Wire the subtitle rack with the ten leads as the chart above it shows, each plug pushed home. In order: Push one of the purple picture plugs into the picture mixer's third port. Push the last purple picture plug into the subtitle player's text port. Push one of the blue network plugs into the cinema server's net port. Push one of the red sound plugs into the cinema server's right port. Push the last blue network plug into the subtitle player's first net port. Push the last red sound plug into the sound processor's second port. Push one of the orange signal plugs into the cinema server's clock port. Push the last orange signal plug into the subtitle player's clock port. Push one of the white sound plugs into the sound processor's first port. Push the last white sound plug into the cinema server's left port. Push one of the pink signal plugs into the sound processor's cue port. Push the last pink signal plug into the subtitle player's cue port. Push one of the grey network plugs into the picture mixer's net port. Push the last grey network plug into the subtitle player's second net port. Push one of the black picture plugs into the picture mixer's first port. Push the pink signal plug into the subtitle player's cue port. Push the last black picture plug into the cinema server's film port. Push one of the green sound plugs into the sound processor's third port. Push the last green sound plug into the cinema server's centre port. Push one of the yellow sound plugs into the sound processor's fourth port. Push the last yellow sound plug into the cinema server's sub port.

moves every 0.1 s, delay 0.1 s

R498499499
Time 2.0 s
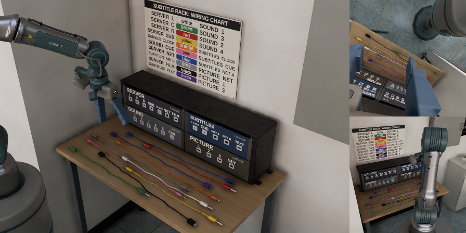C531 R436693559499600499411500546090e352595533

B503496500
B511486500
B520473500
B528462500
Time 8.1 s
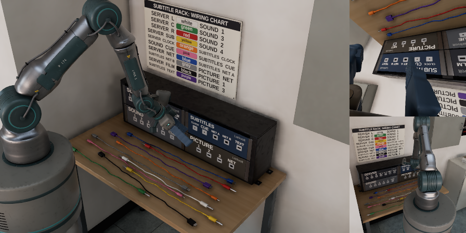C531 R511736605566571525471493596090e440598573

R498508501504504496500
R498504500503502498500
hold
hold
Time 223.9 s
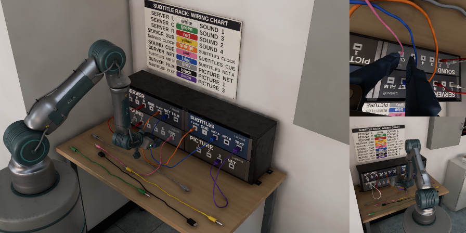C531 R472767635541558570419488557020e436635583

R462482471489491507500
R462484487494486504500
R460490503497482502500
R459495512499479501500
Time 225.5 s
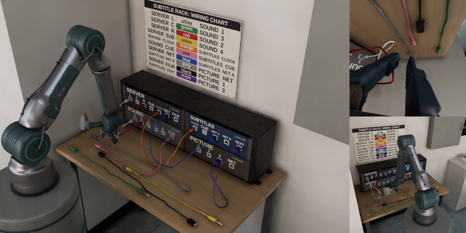C531 R411768652463571560409486460020e420630594

R477518511499482500500
R486516505499486500500
R494509501500492500500
R498503500500497500500
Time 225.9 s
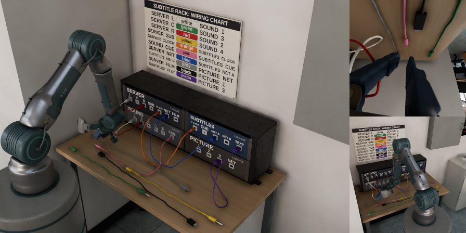C531 R404775655452572550419486443020e420636601

hold
R500499499
hold
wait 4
R499505502504496503500
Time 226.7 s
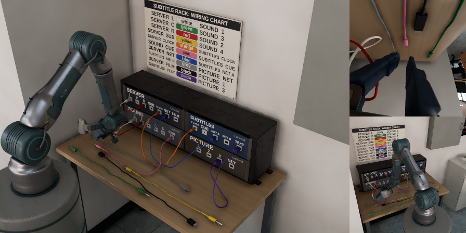C531 R405775655452572550419485443020e420637601

R499511504507492505500
R499517504509489508500
R498517503510488509500
R497517501510489509500
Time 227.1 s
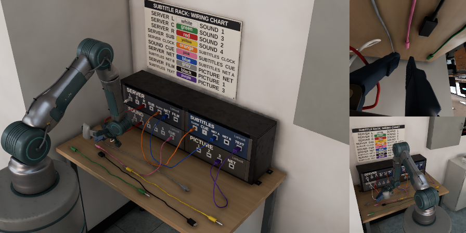C531 R404781657438561550429485431020e428649605

R498515500508490508500
R498515499505494505500
R499515499
R498511499
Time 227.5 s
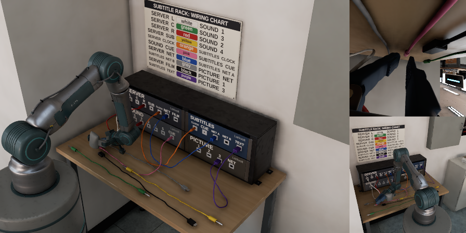C531 R404788657429552548437486423020e434661608

R499506499
hold
hold
R500501499499500500489
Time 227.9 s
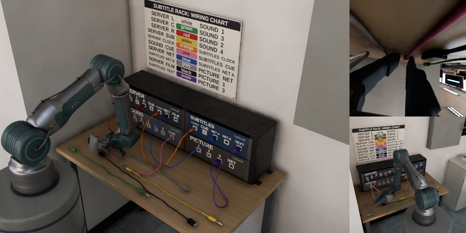C531 R404789657430552549437486424020e434663608

hold
hold
hold
R499501498499500499497
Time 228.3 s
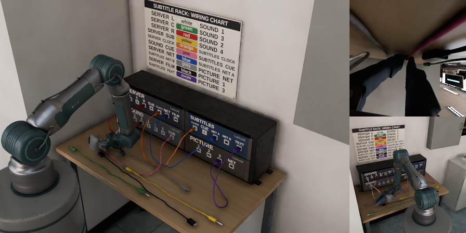C531 R404789657429552548437486423010e434663608

hold
hold
hold
R501488497500505500500
R504475496500511500500
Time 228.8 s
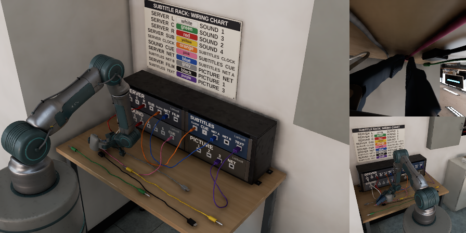C531 R404789657430552548437486424010e434662607

R512459492500515499500
R518452487500515500500
R525449484500516500500
R528452482500516500500
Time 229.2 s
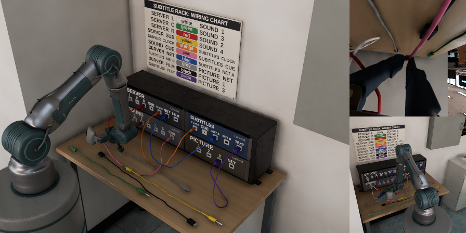C531 R409773653441552562423486438010e433643596

R532456481500515500500
R536459480500515500500
R540462479500515500500
R541465478500516500500
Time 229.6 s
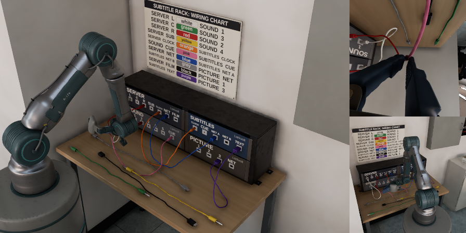C531 R423756646457553573411486457010e431628580

R544469477500516500500
R546472478500516500500
R549476478500515500500
R550480478500515500500
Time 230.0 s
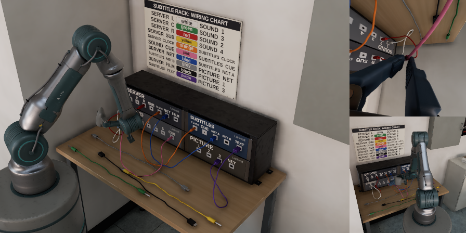C531 R442744637474553581403486478010e430619566

R552484479500516500500
R553487479500516500500
R555491480500516499500
R556494481500516499500
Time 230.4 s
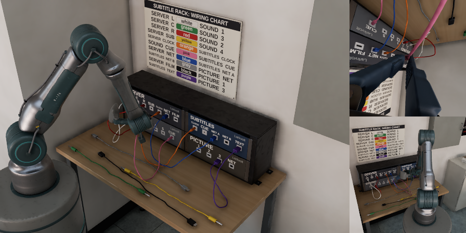C531 R464738628491553585401485499010e431618557

R556498483500516499500
R556502484500517500500
R556506486500517500500
R557508488500517499500
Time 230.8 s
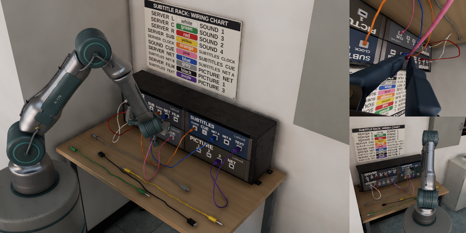C531 R487738621511553584403485521010e437621554

R557511491500516499500
R556514495500516499500
R555517501500517499500
R552518506500517499500
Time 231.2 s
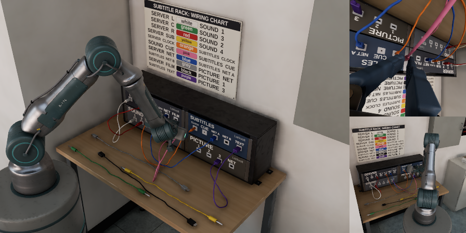C531 R510743618529553580410485542010e445629554

R541514511500514499500
R528509513500511499500
R513503510500507499500
hold
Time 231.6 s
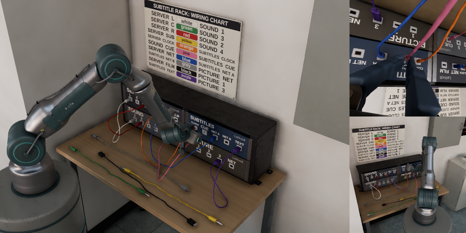C531 R526749622542553574419486557009e449635559

hold
hold
hold
hold
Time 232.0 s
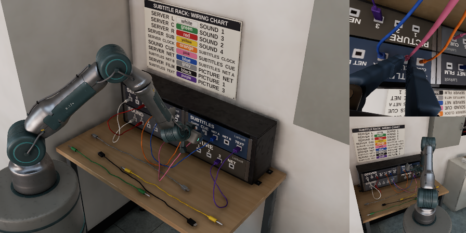C531 R527749623544553573420486558010e449635560

hold
R499499501
R501499502
R502499503
R502499504
R502498505
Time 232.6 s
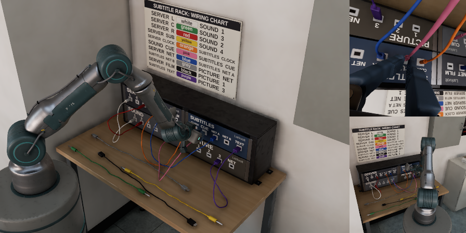C531 R527750624544553573420486558010e449635560

R502498505
R502498504
R503499504
R503498505
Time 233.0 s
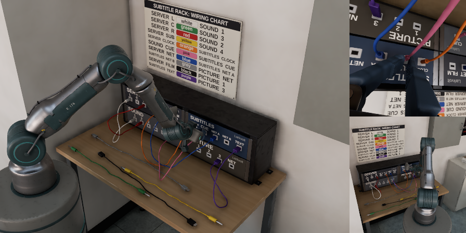C531 R529749625544553573420486558009e449636561

hold
hold
R498498500
hold
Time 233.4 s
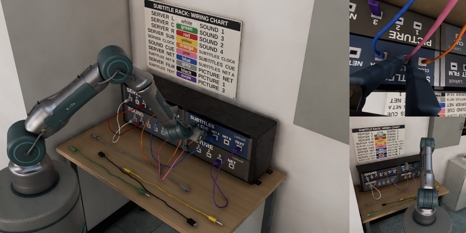C531 R529750626544553573420486558009e449636561

hold
R499499500500500500500
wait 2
R499498501
R500498502
R502498504
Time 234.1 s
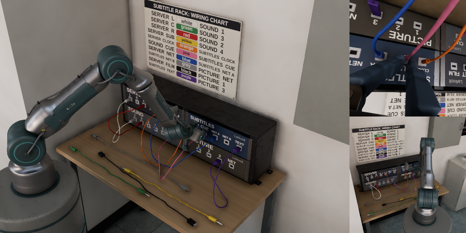C531 R529750626544553573420486558009e449636562

R503498506
R505497508
R505497508
hold
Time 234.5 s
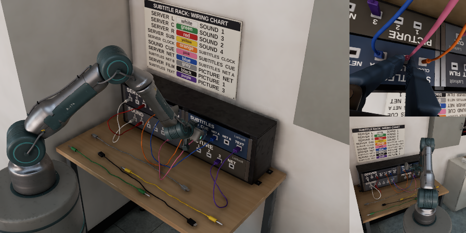C531 R530749627543553572420486558009e449637562

hold
R502497504
R502497505503500497500
R502497505507500493500
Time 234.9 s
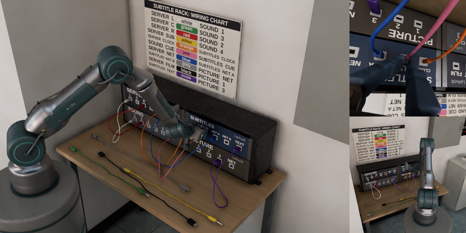C531 R531749627544553573420486558009e450637562

R502497504510500492500
R501497503507500494497
R501498503503500497497
hold
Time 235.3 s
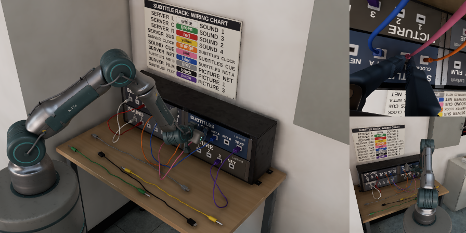C531 R531749628548543577419487557008e452640562

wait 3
R499499502500500500509
R497499500500500500513
hold
hold
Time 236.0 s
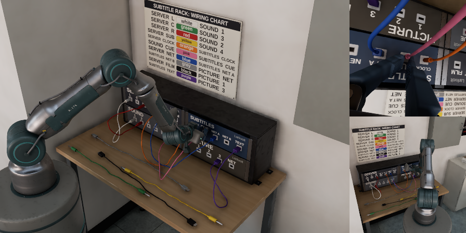C531 R531749628548543577419487557018e452640562

hold
R497496498
R490491490
R481485481
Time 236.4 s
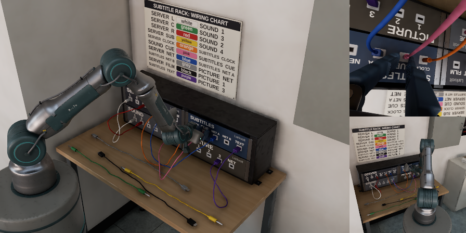C531 R529748627548543577419487557020e451638561

R472479470
R469476464
R472476467499506501500
R479478473498512502505
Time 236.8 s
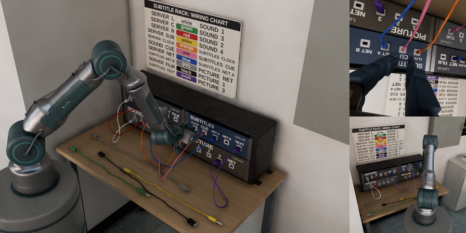C531 R518739614550543575421487560020e443627554

R482478478497516502500
R484479477496518502500
R483480475496519503500
R483481475497519504500
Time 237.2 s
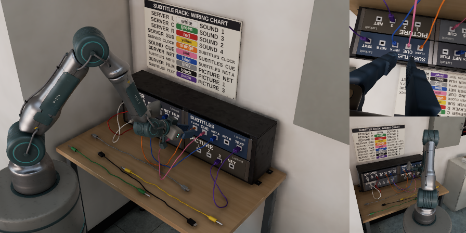C531 R512731605565548559438488577025e429615553

R483482474497519504500
R483483473497519504500
R483487470497519504500
R486493470498519504500
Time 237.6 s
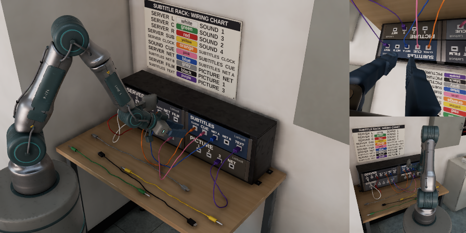C531 R506725594575554539461489591025e415606552

R494507474498519504500
R501521481498519504500
R507531488498520504500
R508533493499520505500
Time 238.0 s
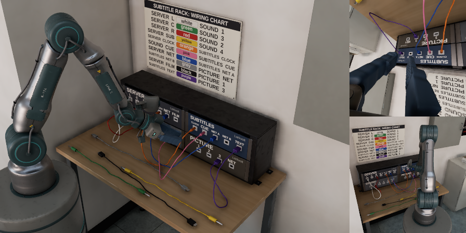C531 R505730586579558520483489598025e414606554

R507533495499519505500
R506532496499519504500
R506533497499519504500
R505533498500519504500
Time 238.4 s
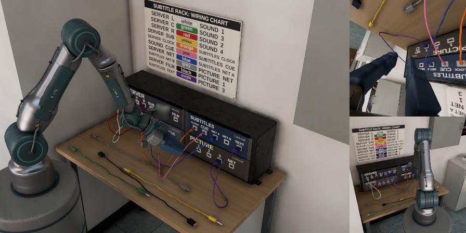C531 R509745584577564495514491599025e425617567

R504533498501519505500
R502533498501519505500
R502533498501519504500
R502533498501519504500
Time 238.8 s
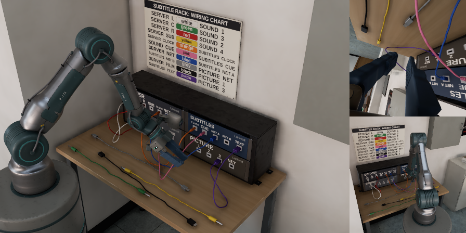C531 R511759583568569476540492591025e433628577

R501533498502519504500
R500531499502518504500
R499526499502515503500
R499519499501512503500
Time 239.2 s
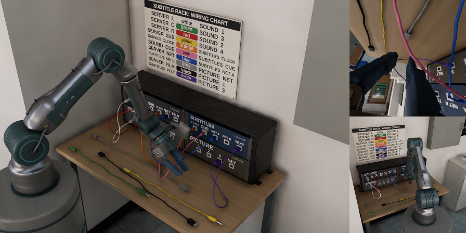C531 R512772582557573462562493578025e440639583

R498509499501507501500
hold
hold
R499499499500500500500
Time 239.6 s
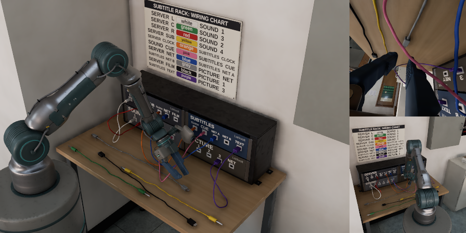C531 R511775582553574459567493574025e441642585

hold
hold
hold
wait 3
R501504499497502496500
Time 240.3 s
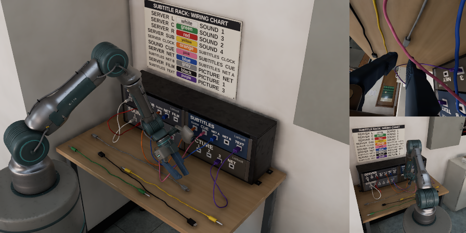C531 R511775582553574459567493574025e441642585

R502510497494504493500
R502516497491504491500
R501517497491505490500
R500516498491505490500
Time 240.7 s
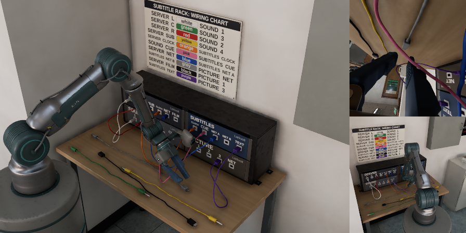C531 R513781581558563448571493570025e444653591

R499514498492504491500
R499514498494502495500
R499515499
R499511499
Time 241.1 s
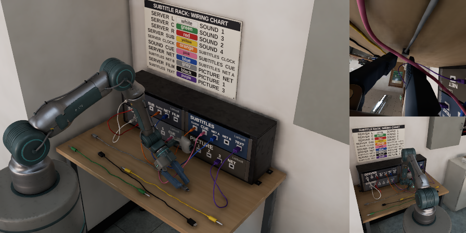C531 R513788581560554441573493568025e446664596

R499506500
hold
hold
hold
R499500500501500500483
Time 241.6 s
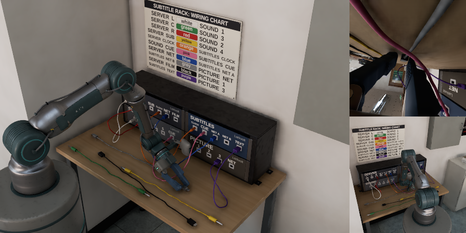C531 R513789581561554441573493568025e446665597

hold
hold
hold
R499500500500500500500
hold
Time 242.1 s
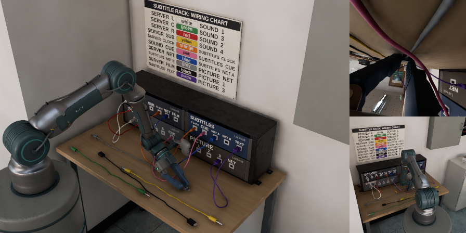C531 R513789581561554441573492568015e446665597

hold
hold
R499489498501493500500
R498477496501487500500
R495462490501483500500
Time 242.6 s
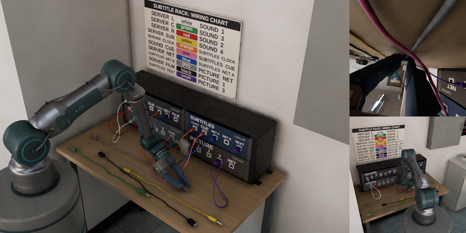C531 R513785580566554447566492574015e445660595

R492455485500482499500
R492452482500481499500
R492454480500481500500
R492455478500481500500
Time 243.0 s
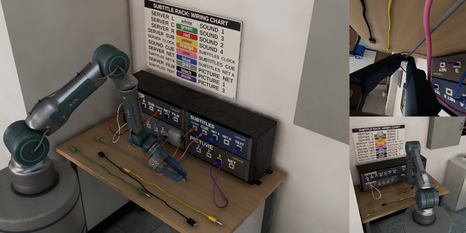C531 R510768574577554467544491589015e441640583

R492455476500481499500
R495455475501481499500
R499456475501481500500
R509461477500481500500
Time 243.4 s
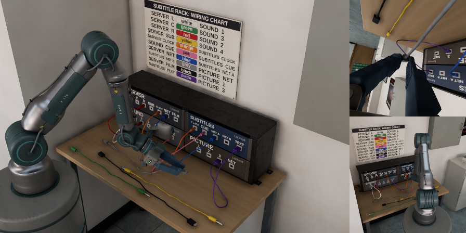C531 R508752566583554487522490597015e437626569

R519469481500480500500
R531489495500480500500
R538508509501480500500
R539522521501481500500
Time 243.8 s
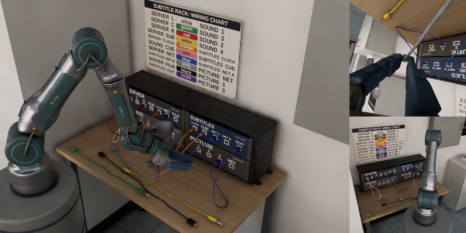C531 R519745562583554513492490599015e436619548

R536526525501480500500
R532527527501480500500
R530528528501480500500
R529528530501480500500
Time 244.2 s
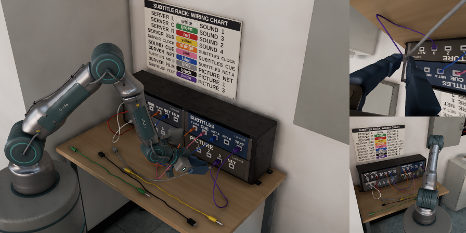C531 R533756572576555535465489593015e449632545

R529528532501480500500
R528527533501480500500
R527527533501480500500
R527526534500480500500
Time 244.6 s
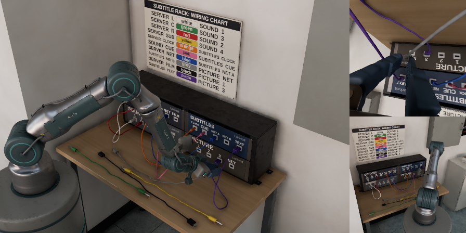C531 R545768585563554555441488580015e460647545

R526525535500481500500
R520520531501483500500
R514514523501487500500
R506506513501492500500
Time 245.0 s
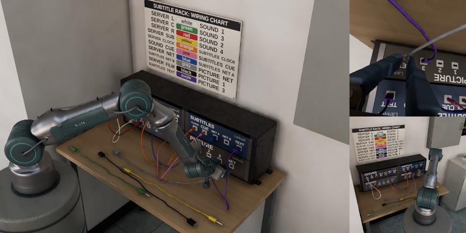C531 R555777596548555568424487564015e467663546

hold
hold
hold
hold
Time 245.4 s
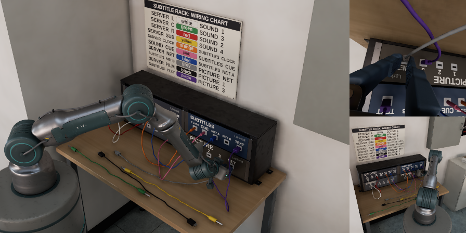C531 R555778597546554570422487562015e468665546

hold
R499498500
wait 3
R499498500
R500499502499500498500
R501499503
R502499504499500498500
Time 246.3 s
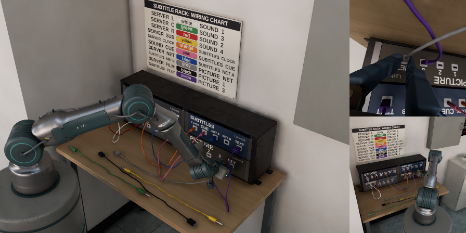C531 R555778598547554569422489562015e468666547

R503498504
R503498504
R503497505
R502497505
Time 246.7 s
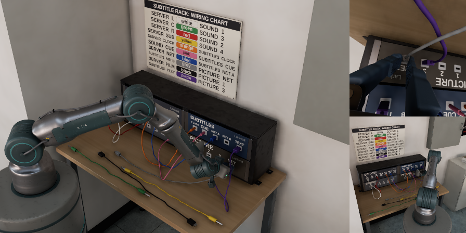C531 R557778600548554569422489562015e468666548

R499498499
hold
hold
hold
